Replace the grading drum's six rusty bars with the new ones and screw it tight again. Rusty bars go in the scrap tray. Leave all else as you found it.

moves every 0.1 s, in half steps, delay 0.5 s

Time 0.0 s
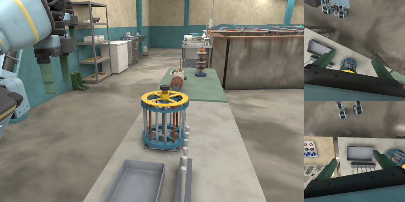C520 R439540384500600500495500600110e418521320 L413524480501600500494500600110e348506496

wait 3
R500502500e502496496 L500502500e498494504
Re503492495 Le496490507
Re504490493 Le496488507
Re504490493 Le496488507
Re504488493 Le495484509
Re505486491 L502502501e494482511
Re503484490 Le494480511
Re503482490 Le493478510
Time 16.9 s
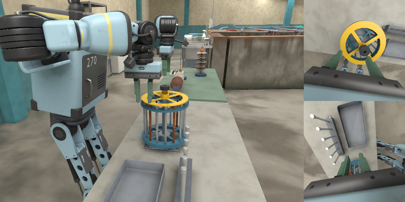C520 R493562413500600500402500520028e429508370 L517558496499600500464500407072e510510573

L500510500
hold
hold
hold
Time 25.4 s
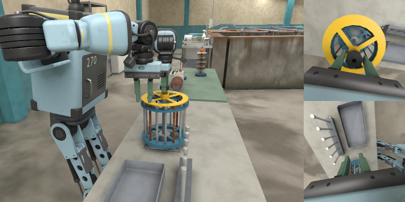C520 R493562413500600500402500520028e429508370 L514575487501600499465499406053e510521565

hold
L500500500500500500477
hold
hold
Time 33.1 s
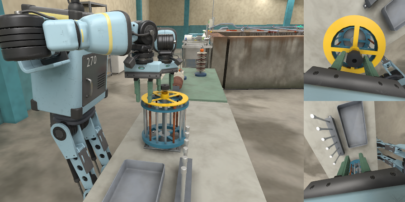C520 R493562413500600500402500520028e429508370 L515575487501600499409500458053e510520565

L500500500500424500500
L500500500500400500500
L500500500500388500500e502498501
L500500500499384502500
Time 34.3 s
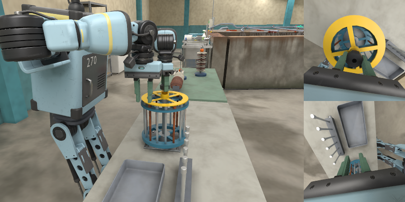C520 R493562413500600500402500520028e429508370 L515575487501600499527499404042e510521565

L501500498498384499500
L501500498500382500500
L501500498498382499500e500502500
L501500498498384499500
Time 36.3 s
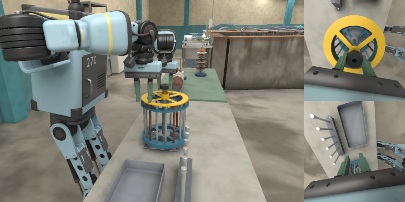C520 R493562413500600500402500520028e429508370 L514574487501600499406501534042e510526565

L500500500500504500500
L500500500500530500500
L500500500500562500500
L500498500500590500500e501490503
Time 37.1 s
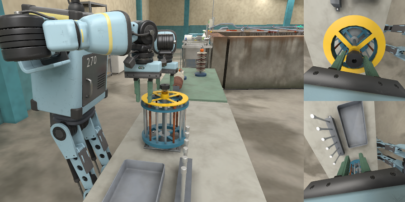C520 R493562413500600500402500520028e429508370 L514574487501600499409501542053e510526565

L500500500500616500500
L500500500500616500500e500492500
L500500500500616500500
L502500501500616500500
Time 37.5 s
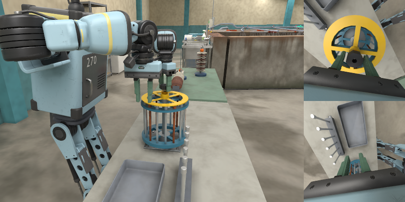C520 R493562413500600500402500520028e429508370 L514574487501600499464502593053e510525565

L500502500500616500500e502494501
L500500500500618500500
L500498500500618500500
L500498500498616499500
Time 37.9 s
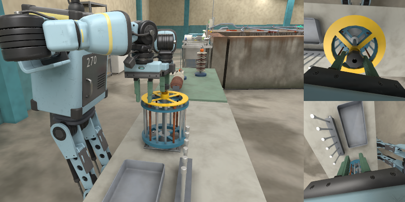C520 R493562413500600500402500520028e429508370 L514574487501600498549501587053e510523565

L500500500498616499500e499492502
L500502500501616498500
L501500498501616498500
L500502500500616500500
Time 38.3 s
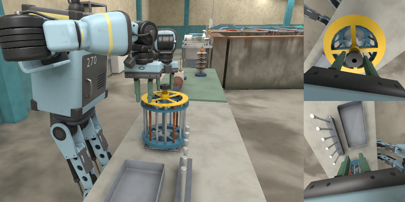C520 R493562413500600500402500520028e429508370 L514575487501600499599500517053e510522565

L500498500500616500500e502492501
L500498500500616500500
L500500500500616500500
L500500500500616500500e499496502
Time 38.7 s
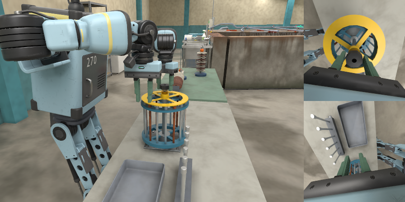C520 R493562413500600500402500520028e429508370 L514574487501600498575498434053e510521566

L500500500498616499500
L500500500498606499500
L500502500500590500500
L500500500500556500500e500494500
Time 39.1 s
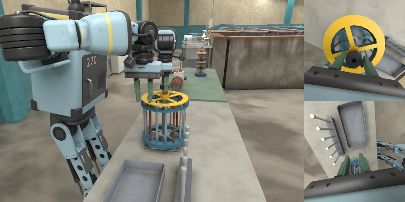C520 R493562413500600500402500520028e429508370 L514574487501600499497499400053e510520565

L500500500500522500500
hold
hold
L500500500500498500477
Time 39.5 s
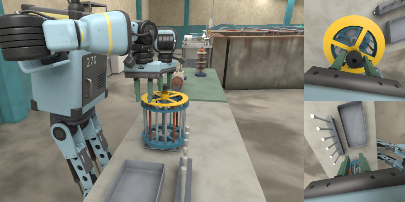C520 R493562413500600500402500520028e429508370 L514574487501600498423499436053e510520566

hold
hold
hold
L500500500500488500500
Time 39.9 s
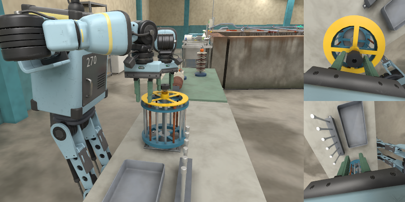C520 R493562413500600500402500520028e429508370 L514574487501600498409500458053e510519566

L500500500500456500500
L500500500500422500500
L500500500500400500500
L500500500500388500500e500498500
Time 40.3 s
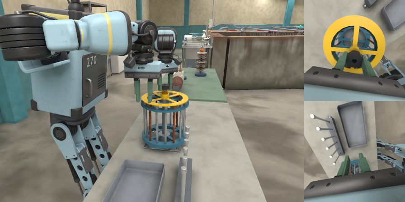C520 R493562413500600500402500520028e429508370 L514574487501600498409500458042e510519566

L500500500500384500500
L500500500500384500500
L500500500500384500500
L498500499499384502500e501500498
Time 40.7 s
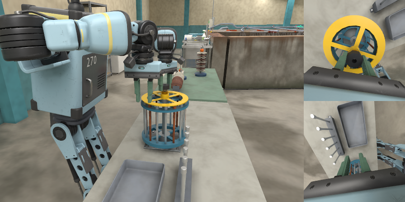C520 R493562413500600500402500520028e429508370 L514574487501600498427499431042e510520566

L498500499499384502500
L498500499499382502500
L499500497499382502500
L499500497499384502500e500502500
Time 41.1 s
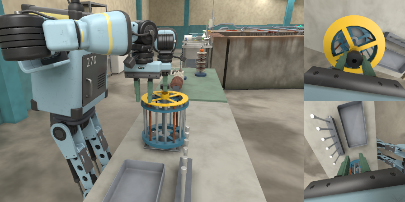C520 R493562413500600500402500520028e429508370 L515574487501600498505498400042e510521566

L499500497499384502500
L501500498499384502500
L501500498499384502500
L501500498499382502500e499502502
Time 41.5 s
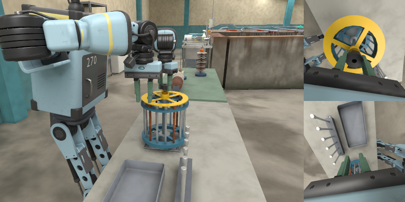C520 R493562413500600500402500520028e429508370 L515574487501600499581498441042e510521566

L501500498497382501500
L501500498497384501500
L501500498497384501500
L501500498497382501500e499504502
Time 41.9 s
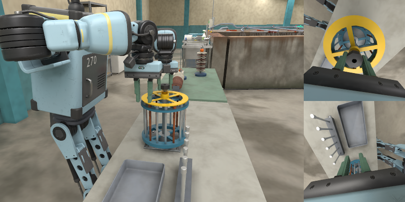C520 R493562413500600500402500520028e429508370 L514574487501600499597499525042e510522565

L501500498498382499500
L501500498498384499500
L501500498498384499500
L502500501498390499500e501504503
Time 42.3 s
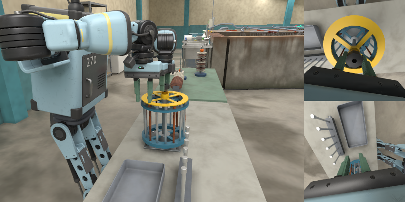C520 R493562413500600500402500520028e429508370 L514574487501600499542500591042e510523565

L502500501498402499500
L500500500500426500500
L500500500500462500500
hold
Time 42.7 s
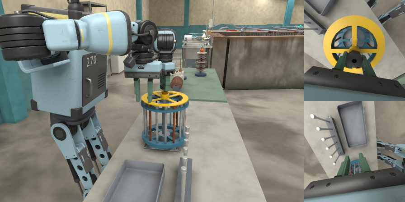C520 R493562413500600500402500520028e429508370 L514574487501600499456501590042e510524565

hold
L500500500498500499511
hold
L502500501500500500500
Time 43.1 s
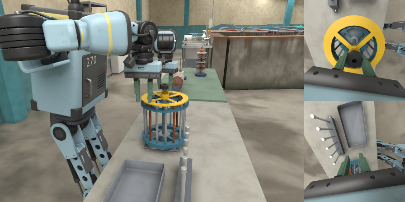C520 R493562413500600500402500520028e429508370 L514574487501600499408501539042e510525565

hold
L500500500500502500500
L498500499500528500500
L500500500500562500500
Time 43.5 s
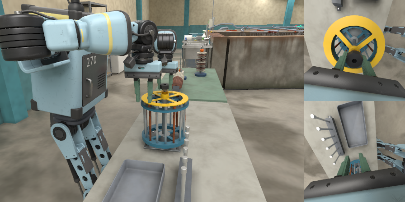C520 R493562413500600500402500520028e429508370 L514574487501600498406501534048e510526565

L500500500500586500500e502490501
L500500500500600500500
L500500500500606500500
L500500500500608500500
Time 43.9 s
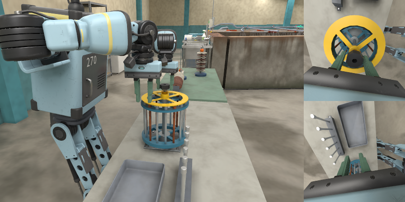C520 R493562413500600500402500520028e429508370 L515574487501600498406501535053e510526565

L500500500498608499500e501490503
L500500500498608499500
L500500500500606500500
L500500500500606500500
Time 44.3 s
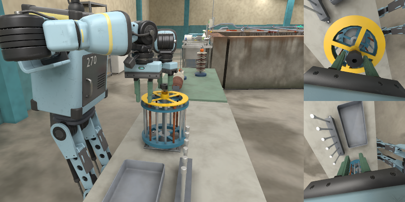C520 R493562413500600500402500520028e429508370 L514574487501600498442502582053e510524565

L500500500500608500500e500492500
L500500500500608500500
L500500500500608500500
L500502500500606500500
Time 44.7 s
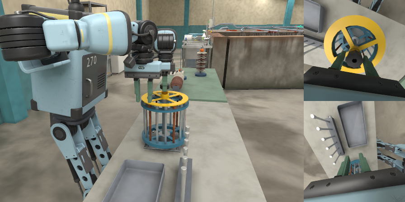C520 R493562413500600500402500520028e429508370 L514574487501600498520502598053e510523566

L500500500498606499500e502492501
L500500500498608499500
L500500500501608498500
L500498500501608498500
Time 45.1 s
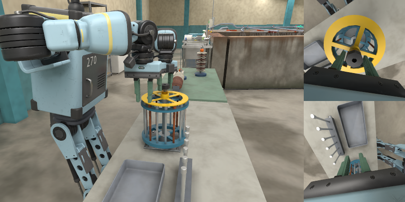C520 R493562413500600500402500520028e429508370 L515574487500600498585501552053e510522565

L500498500500606500500e500492500
L500500500500606500500
L502500501498608499500
L500502500500608500500
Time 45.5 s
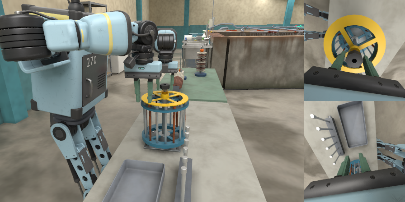C520 R493562413500600500402500520028e429508370 L514574487500600498596500474053e510521566

L500500500500598500500e500494500
L500500500500586500500
L500500500500556500500
L500500500500522500500
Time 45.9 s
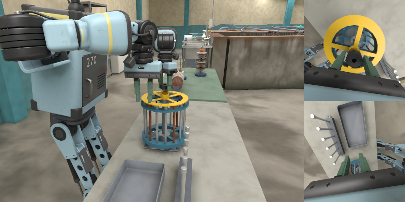C520 R493562413500600500402500520028e429508370 L514574487501600499547499412053e510520565

hold
L500500500
L500500500500498500477
hold
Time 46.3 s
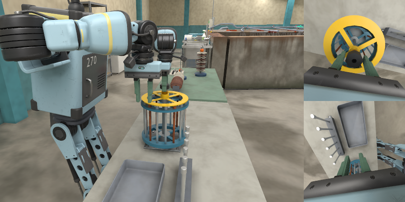C520 R493562413500600500402500520028e429508370 L515574487501600499475499403053e510520565

L500500500
hold
L500500500500498500500
L500500500500472500500
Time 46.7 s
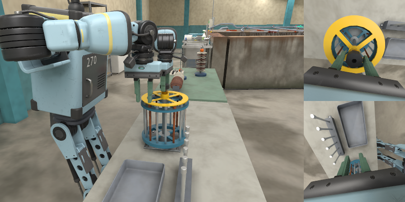C520 R493562413500600500402500520028e429508370 L515574487501600499465499406053e510520565

L500500500500438500500
L500500500500412500500e500498500
L500500500500394500500
L498498499500388500500
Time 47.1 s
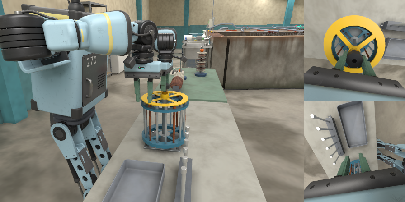C520 R493562413500600500402500520028e429508370 L515574487501600499466499406042e510520565

L498498499500386500500
L498498499500386500500e500498500
L499498497500384500500
L499498497500386500500
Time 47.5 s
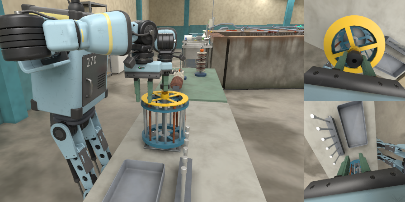C520 R493562413500600500402500520028e429508370 L515574487501600499517499401042e510520565

L501496498500386500500
L501496498500386500500e500498500
L501496498500386500500
L501496498500384500500
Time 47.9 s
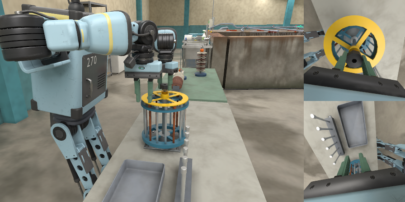C520 R493562413500600500402500520028e429508370 L514574487501600499586499449042e510521565

L501496498500384500500
L501496498500386500500e500498500
L501494498500386500500
L501494498499386502500
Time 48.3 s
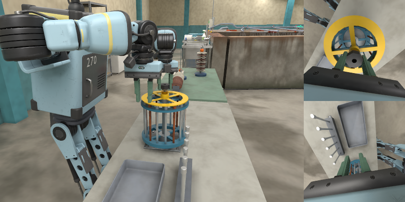C520 R493562413500600500402500520028e429508370 L514574487501600499595500533042e510522565

L501494498500386500500
L501494498500396500500e500498500
L501494498499410502500
L500500500500444500500
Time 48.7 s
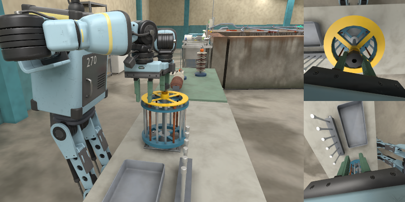C520 R493562413500600500402500520028e429508370 L514574487501600499536501593042e510522565

L500502500500480500500
hold
hold
L500482500500500500500
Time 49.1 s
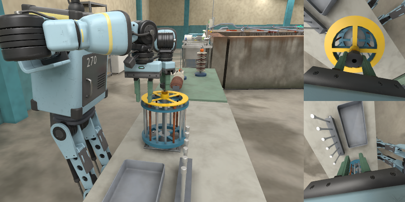C520 R493562413500600500402500520028e429508370 L514573487501600498457502590042e510523565

L501466503
L499464506500502500500
L499474515500506500500
L500496538500516500500
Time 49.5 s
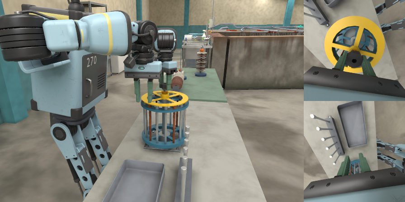C520 R493562413500600500402500520028e429508370 L514573487501600498443502582042e510523565

L500518564502528501500
L500534584502536501500e497514582
L501540596500542500500e489516596
L501542600499544502500e482518601
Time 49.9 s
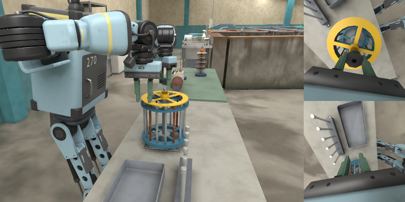C520 R493562413500600500402500520028e429508370 L514567488501600498443502582042e510521566

L500540602502544501500
L498542601502544501500
L501542600500544500500
L501542600500544500500
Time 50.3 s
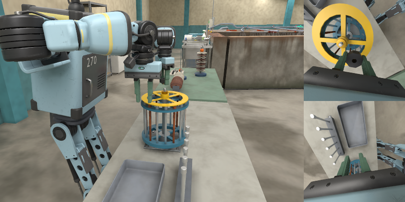C520 R493562413500600500402500520028e429508370 L515571503501600499463502593042e510522578

L500542602502544501500
L499544599502542501500
L500550593502542501500e448500572
L499566581500536500500
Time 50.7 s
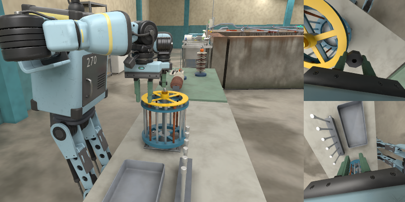C520 R493562413500600500402500520028e429508370 L515581525500600499497501600042e505526600

L500580568500530500500
L499594552502522501500
L501600537502516501500
L501604523500510500500
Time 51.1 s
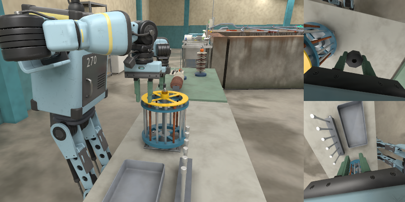C520 R493562413500600500402500520028e429508370 L515591547500600499529501596042e494529620

L500604513499506497500e500534487
L499598506
L501586503
L499574502
